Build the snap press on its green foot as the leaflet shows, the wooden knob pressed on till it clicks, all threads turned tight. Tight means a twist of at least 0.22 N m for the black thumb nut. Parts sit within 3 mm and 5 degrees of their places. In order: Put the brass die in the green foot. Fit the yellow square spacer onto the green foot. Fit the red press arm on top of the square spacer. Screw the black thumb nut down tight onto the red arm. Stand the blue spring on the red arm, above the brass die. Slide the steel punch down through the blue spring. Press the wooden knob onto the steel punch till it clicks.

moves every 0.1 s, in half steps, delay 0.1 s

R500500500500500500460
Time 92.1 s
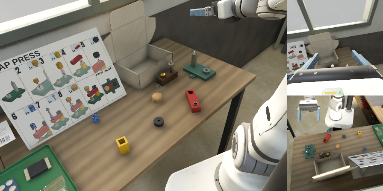C541 R545566434448529580584501554110e555513303

R496506502498500499460
R490516505495498497460
R476536508489498491460
R460556515483496486460
R448572519474494481460
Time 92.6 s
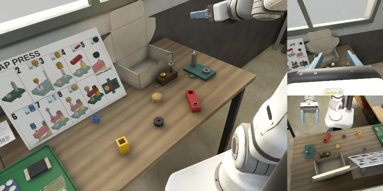C541 R542570435449535578584500555075e556513304

R444580521469494478500
R444582521468494475500
R443580518468492475500
R445580519468492475500
R448580519467492474500
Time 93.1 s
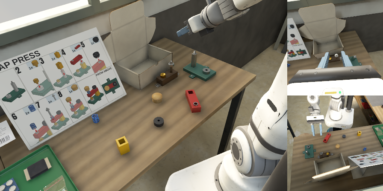C541 R526593440455566560579498561040e560511322

R447582516467492474500
R450584515466494476500
R453584515469494478500
R458582514472494480500
R467568510479496484500
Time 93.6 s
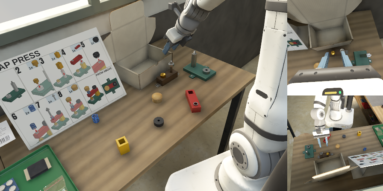C541 R514613444468587537575500566040e554514346

R480548506486498489500
R489524502494498494500
hold
hold
hold
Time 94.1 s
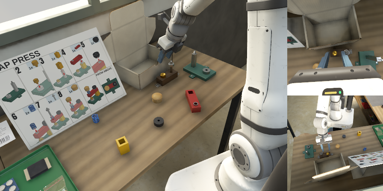C541 R511620445473591531574500567040e551516353

hold
R500502500
R500510500
R498522499
R496544500
R494564498498500499500
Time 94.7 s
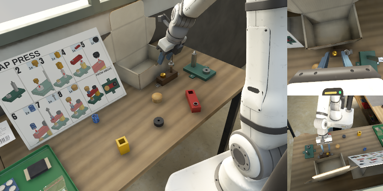C541 R510624445473591531574500567040e550516355

R496576500
R497572501
R498556499
R500536500
R501516498
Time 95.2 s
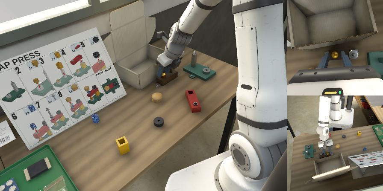C541 R510640445473591530575500567040e547521364

R501504498
hold
R500500500500500500473
hold
hold
R500498500
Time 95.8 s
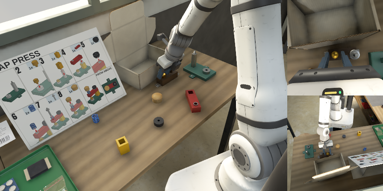C541 R510641445473591530574500567029e546521365

hold
hold
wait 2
R500490500
R500478500
R504456500500504500500
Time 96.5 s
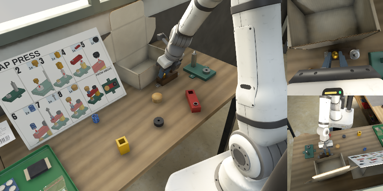C541 R510640445473591530575500567023e547520364

R513438501500506500500
R536428507500512500500
R562430511500516500500
R586448514500518500500
R602466515500520500500
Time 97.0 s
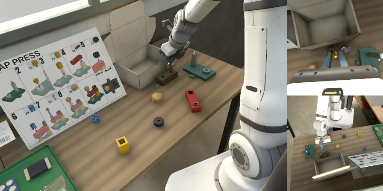C541 R518624447476591533580500560023e553516354

R608486517500520500500
R608500517498520499500
R608512517498520499500
R604518516501520498500
R593524514501518498500
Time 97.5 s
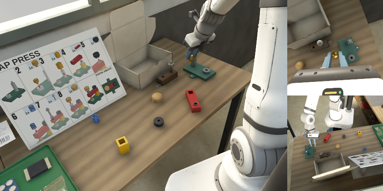C541 R542622450481592535588501547023e558515353

R575526510501512498500
R551522509500508500500
R532514506500506500500
R515506502
hold
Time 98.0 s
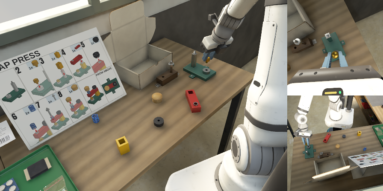C541 R559628453484591537593501537023e563517357

hold
hold
R500512500
R500526500
R501540498
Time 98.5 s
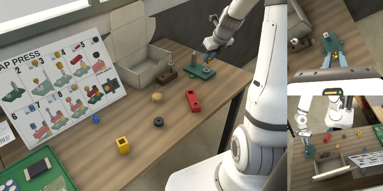C541 R560629453485592537593500537023e563517358

R501544498
R501542498501500498500
R501534498
R500526500
R503522499
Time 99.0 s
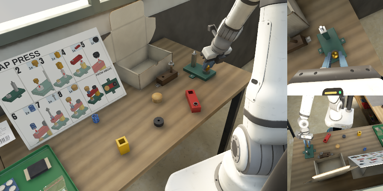C541 R560639453485591538593500537023e563519364

R501514498
hold
hold
R501506498498500499510
R501502498498500499514
R501500498
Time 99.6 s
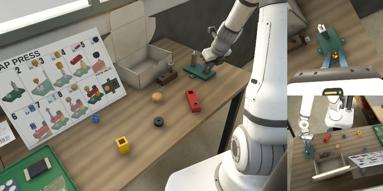C541 R560640453485591538593500537023e564520365

hold
hold
hold
hold
R500488500
R499478497500498500516
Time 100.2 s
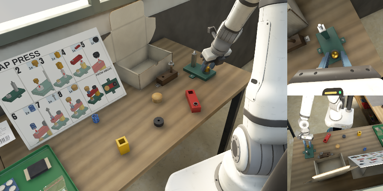C541 R560640453485591538593499537037e564520365

R489466488500494500500
R474464474500488500500
R453468451498478499500
R434474432498470499500
R425480421500464500500
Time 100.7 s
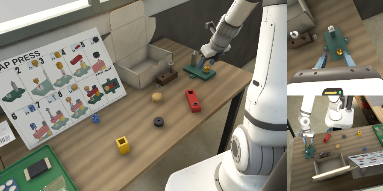C541 R554633446482592536588499547053e561516354

R422486417500462500500
R422490417498460499500
R424492418497460501500
R426494422499460502500
R428494423499460502500
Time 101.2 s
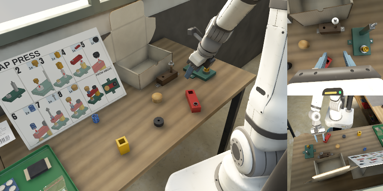C541 R536630428473592528571499571053e558513342

R430496424498460499500
R431496425498460499500
R432498424500460500500
R433498426499460502500
R431500425497460501500
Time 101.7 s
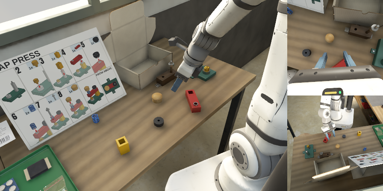C541 R517629407465592517540498592053e558511331

R433500426498460499500
R434500425500462500500
R432500424500462500500
R430502424497460501500
R428502423497460501500
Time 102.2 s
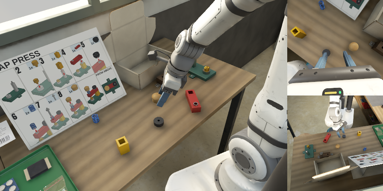C541 R502629390463593505510499599053e558511327

R430504420497460501500
R427504418500460500500
R425506417500460500500
R424506418499462502500
R432508424497468501500
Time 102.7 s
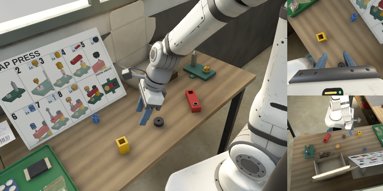C541 R484630369464593492476499597053e555511328

R442508435497474501500
R456506453498482499500
R471504472499488502500
R487502487
hold
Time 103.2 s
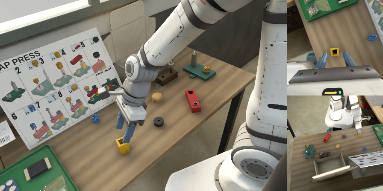C541 R471632355467593484456500590053e548512331

R500500500
hold
hold
hold
R498508499
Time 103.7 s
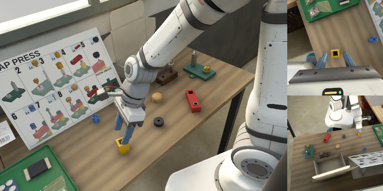C541 R471632354466593483456500590053e548512331

R497520498501498498500
R497538498
R498548499
R501544498
R501530498
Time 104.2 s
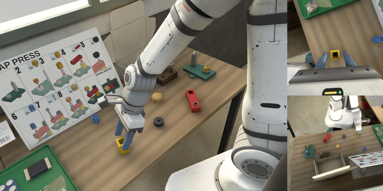C541 R471641354467593483455500589053e541513335

R500514500
hold
hold
R500500500500500500468
hold
hold
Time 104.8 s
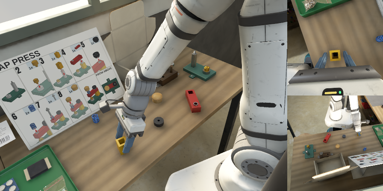C541 R471643354467593483455500589053e539514336

hold
hold
hold
hold
hold
R500488500
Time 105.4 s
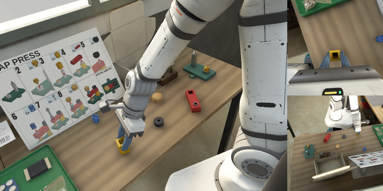C541 R471643354467593483455500589031e539514336

R502476501
R509456513500506500500
R519442529499514502500
R535436553499522502500
R549442572500526500500
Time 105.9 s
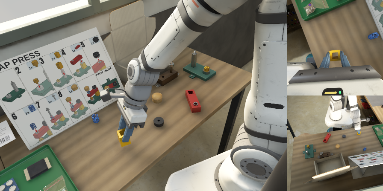C541 R473633358465593485461500592031e546512332

R555452585501530498500
R559460590501532498500
R561466594501532498500
R563470595501534498500
R563476595501534498500
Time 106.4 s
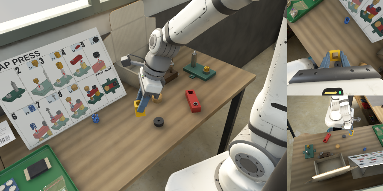C541 R489622382463593495489500599031e558511327

R565478596500536500500
R565480596500536500500
R565482599501538498500
R563482598501536498500
R565484599501536498500
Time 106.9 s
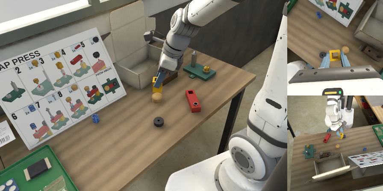C541 R505616405463593507520501598031e558511330

R566486597501536498500
R566488597501536498500
R566488597500536500500
R567490600500536500500
R565490599501534498500
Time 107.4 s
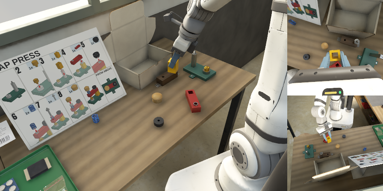C541 R520613427467593516546501589031e557512337

R566492597501532498500
R566492597501532498500
R566494594500530500500
R559496585501526498500
R551498573503522499500
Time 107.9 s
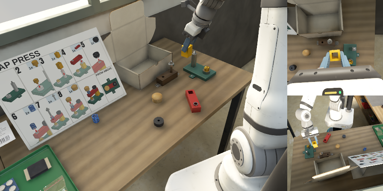C541 R536611451473593524568501573031e558515351

R536498551503514499500
R522498533500508500500
R509498515500504500500
hold
R500500500
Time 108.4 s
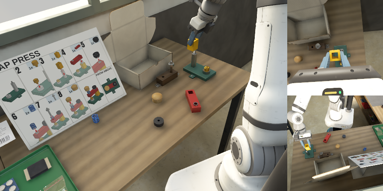C541 R543611461476593527575500566031e559518360

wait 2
R506504506
R512512515
R521526530
R525538535
R519542526
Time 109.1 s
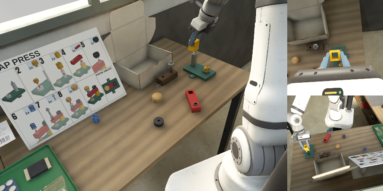C541 R545614463476593527575500567031e560519363

R508540510
R500536500
R499540497
R500554500
R500564500
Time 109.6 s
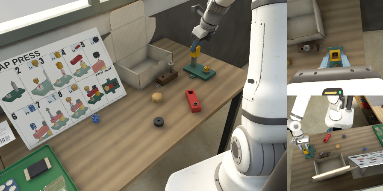C541 R548624467476593527575500567031e561522370

R500564500
R500552500
R501538498
R501526498
hold
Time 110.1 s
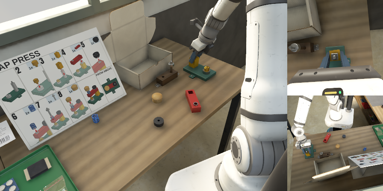C541 R547638467476593527575500567031e561526377

R500510500500500500500
hold
hold
R500504500500500500510
R500500500500500500514
hold
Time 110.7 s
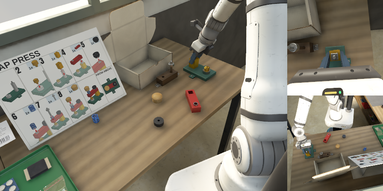C541 R548639467475593528575500566037e561526377

hold
hold
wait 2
R500486500
R500472500
R500454500
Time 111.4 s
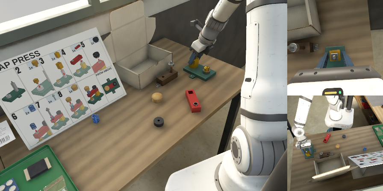C541 R547637467475593528575500567045e561525376

R499442497500500500509
R499436497501494498500
R498440489500486496500
R494458472505468489500
R490480453506450483500
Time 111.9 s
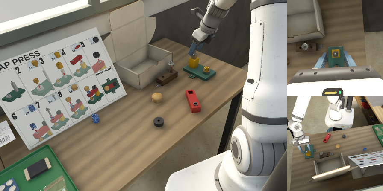C541 R547624466475593527572499569054e561522370

R487496439508438479500
R487502439508434479500
R488506440508432479500
R491510444508432479500
R490512446510432478500
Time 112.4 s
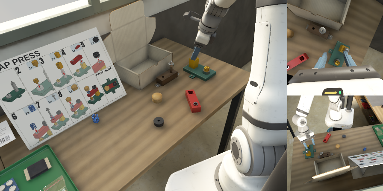C541 R545622453478595522528484595054e559518360

R491512447510432478500
R491510447508432477500
R492512450507432478500
R491514451508432479500
R492514450510432478500
